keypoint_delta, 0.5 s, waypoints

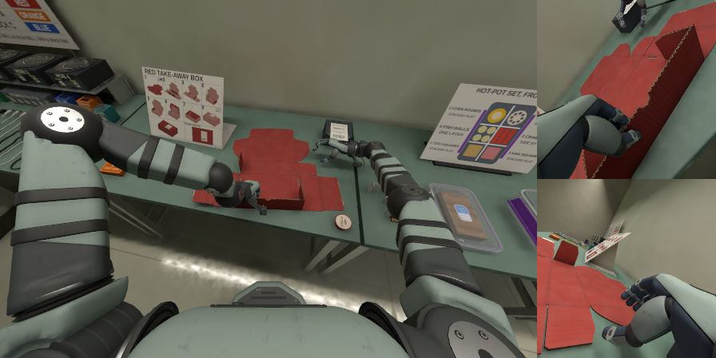R 214 553 531, -65 76 3, -57 -51 64, 44, tips 13 11 105, 17 68 105, 3 68 105, -10 68 102. L -47 553 308, 6 100 -6, -28 -4 -96, 0, tips 15 -34 103, 17 -44 105, 3 -41 102, -10 -38 101. Base. Head 0 54. Camera 1431, 0 81 59, 100 0 0

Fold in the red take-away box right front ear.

R502520490498498504504503499t501500499i500501501m500500500r500500500 L499476501497501498497501498t504466478i499523487m501506497r501504498 B500500500
